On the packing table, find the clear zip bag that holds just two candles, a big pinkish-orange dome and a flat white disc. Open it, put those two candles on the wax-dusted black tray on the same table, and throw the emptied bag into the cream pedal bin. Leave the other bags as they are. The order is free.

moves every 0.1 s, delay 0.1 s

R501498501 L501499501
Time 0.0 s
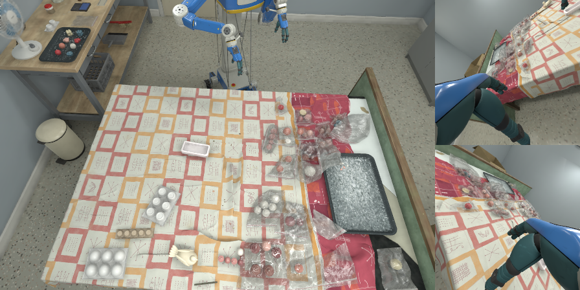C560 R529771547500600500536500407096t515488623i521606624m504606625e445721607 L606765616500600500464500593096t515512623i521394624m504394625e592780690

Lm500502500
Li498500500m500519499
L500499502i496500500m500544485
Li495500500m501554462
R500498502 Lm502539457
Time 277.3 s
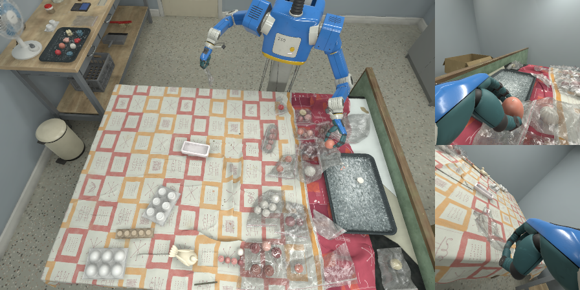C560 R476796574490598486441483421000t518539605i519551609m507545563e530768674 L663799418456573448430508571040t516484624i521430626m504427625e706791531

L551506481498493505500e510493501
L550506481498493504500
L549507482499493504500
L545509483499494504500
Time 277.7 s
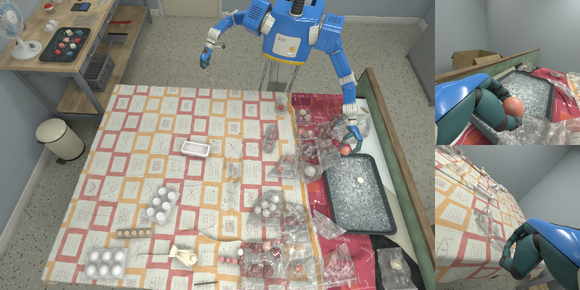C560 R476796574490598486441483421000t518539605i519551609m507545563e530768674 L683802409456569443423504564040t516484624i521430626m504427625e710788530

L540512484499495503500
L533516485499497502500
L528518486500498501500
L523522488
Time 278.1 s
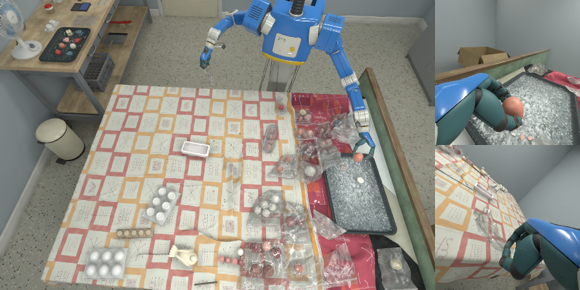C560 R477796574490598486441483421000t518539605i519551609m507545563e530768674 L699808401456567440419500559040t516484624i521430626m504427625e710786527

L520523489
L519524489e498494488
L518521489e497493487
L512513494e497495491
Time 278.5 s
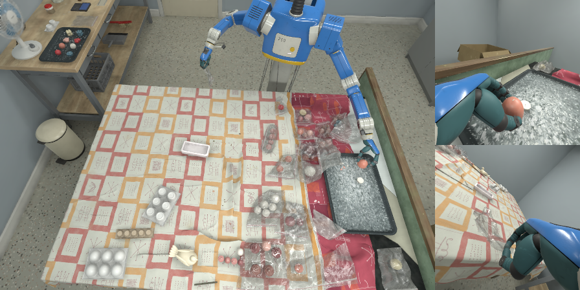C560 R476796574490598486441483421000t518539605i519551609m507545563e530768674 L708819395457567440419500559040t516484624i521430626m504427625e708783522

hold
hold
hold
hold
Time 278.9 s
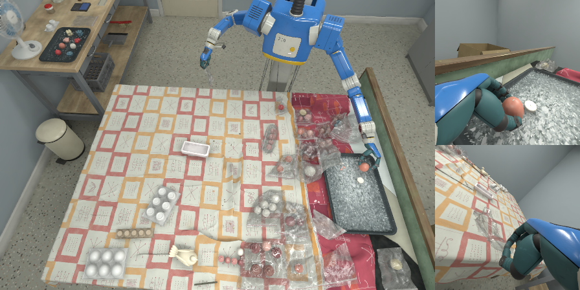C560 R477796574489598486441483421000t518539605i519551609m507545563e530768674 L710821394457567440419500559040t516484624i521430626m504427625e708783521

hold
hold
L499498501
hold
L499498501
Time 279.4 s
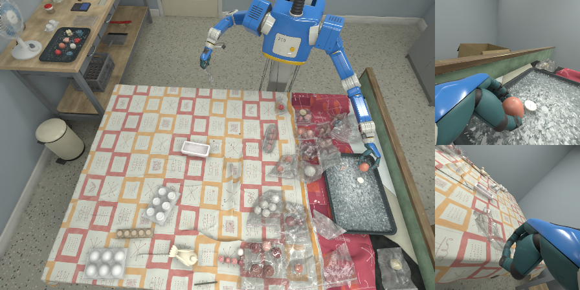C560 R477796574490598486441483421000t518539605i519551609m507545563e530768674 L709821394457567440419500559040t516484624i521430626m504427625e708783521

hold
hold
L499503501501500499500t500485498i500507498
L498508501502500498500
L498509501503500497500
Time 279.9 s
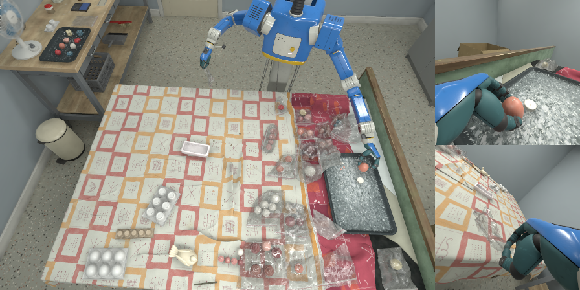C560 R477796574489598486441483421000t518539605i519551609m507545563e530768674 L709823394458569441419501559040t516484624i521430625m504427625e707783520

L498508501503500497500
L499507501502500498500
L499506501501500498500
L500504501
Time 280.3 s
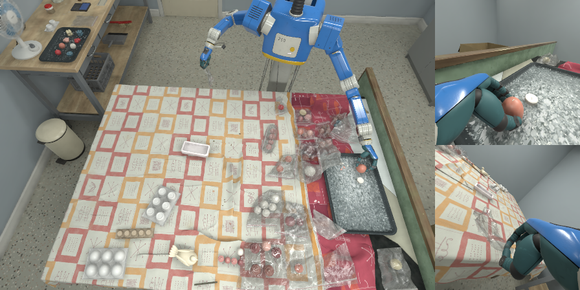C560 R476796574490598486441483421000t518539605i519551609m507545563e530768674 L708827394460572443419501559040t516484624i521429625m504427625e705783519

L500503501
hold
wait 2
L500499501t500493499i500504499m500503499
L500500501t500501500i500501500m500501500
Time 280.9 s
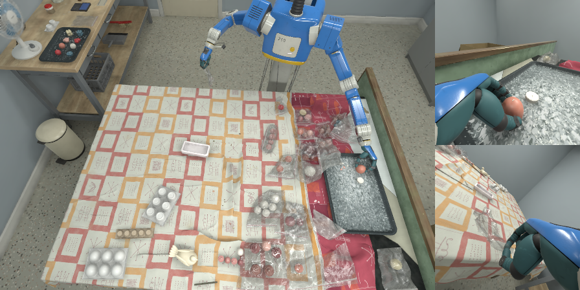C560 R476796574490598486441483421000t518539605i519551609m507545563e530768674 L708829394461572443419502559040t515484624i521429625m504427625e704784519

Lt500502500i500498500m500498500
Lt500503500i500495500m500495500
Lt500509500i500486500m500488500
Li500486500m500484500
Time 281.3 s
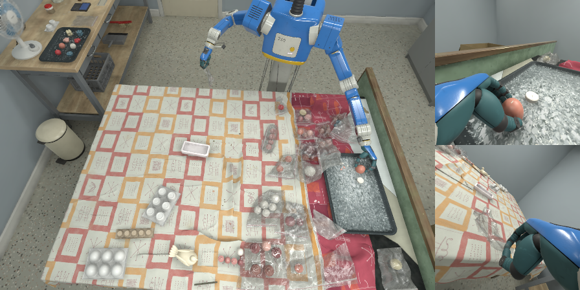C560 R476796574490598486441483421000t518539605i519551609m507545563e530768674 L708829394461572443419502559045t515486624i521427625m504426625e704784519

Lt500505500i500491500m500485500
Lm500490500
Lt500499500i500499500
hold
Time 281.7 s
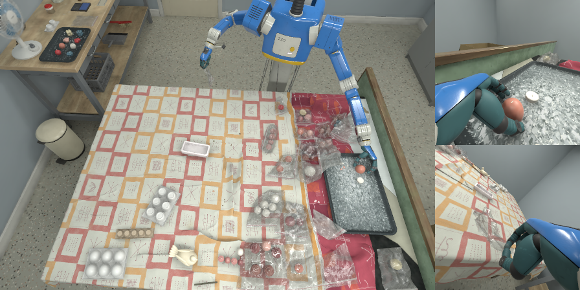C560 R476796574490598486441483421000t518539605i519551609m507545563e530768674 L708829394461572443419502559068t515494624i521414625m505408625e704784519

Lm499500501
Lm499502501
Lm499503501
Lm499504500
Lm499504500
L500500501m499504500
Lm499504500
Lm500504500
L501494502m500504500
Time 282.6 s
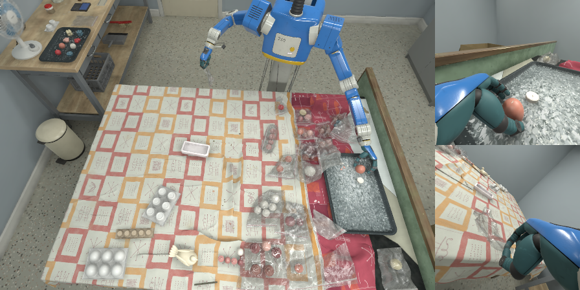C560 R476796574490598486441483421000t518539605i519551609m507545563e530768674 L708829394461572443419503559065t515493625i521414625m504412625e704784519

L502484505
L504473507500499501500m500501500
L505469511m500499500
L505466515500498500500
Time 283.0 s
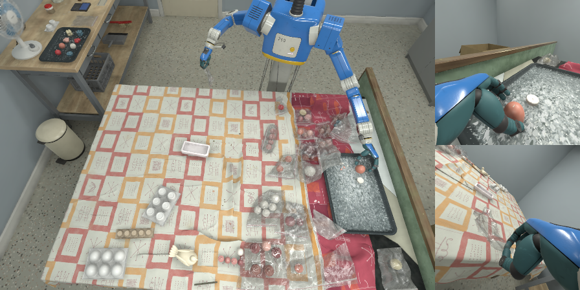C560 R477796574490598486441483421000t518539605i519551609m507545563e530768674 L709824396461572443419502558063t515493625i521414625m504415625e707784521

L504464520500498500500e519496519
L505461525500496500500m500499500e521495522
L505458531500495500500
L506458535500495500500
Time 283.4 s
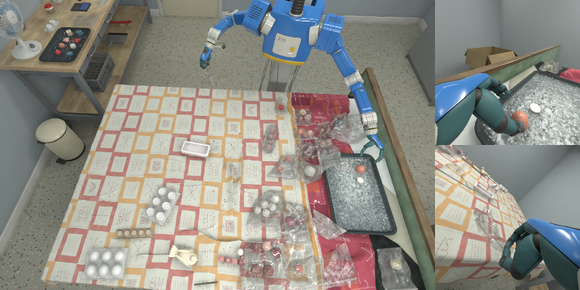C560 R476796574490598486441483421000t518539605i519551609m507545563e530768674 L712809404463572442416502555064t515493625i521414625m504414625e715782529

L507458536500495500500
L509461537500494500500
L513465538500492500500
L518472540500491500500e514495528
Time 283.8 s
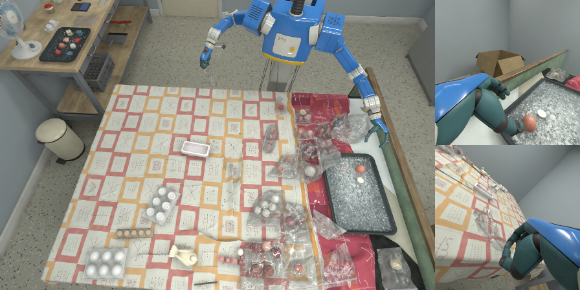C560 R477796574490598486441483421000t518539605i519551609m507545563e530768674 L716791420469572438411502546064t515493625i521414625m504414625e724780542

L523478543500491501500e513495532
L526482544500490501500e510497534
L528485545500490500500e507499534
L529486545500489500500e505500534
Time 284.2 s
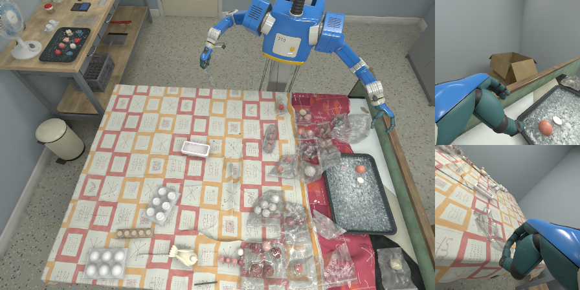C560 R477796574489598486441483421000t518539605i519551609m507545563e530768674 L726782438478572434406502534064t515493625i521414625m504414625e729779556

L529486545500489500500e503499534
L529486545500489500500e502498533
L530486546501489500500e500498533
L530486546501489500500e499498532
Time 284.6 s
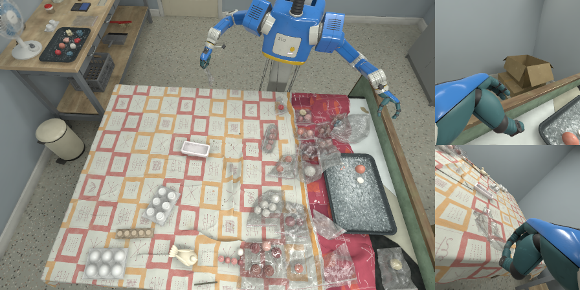C560 R477796574490598486441483421000t518539605i519551609m507545563e530768674 L739776456488572431402502519064t515493625i521414625m504414625e730779571

L529486545500489500500e498497531
L528487545500489500500e496498529
L529486545500489500500e495497529
L529486544500489500500e495496528
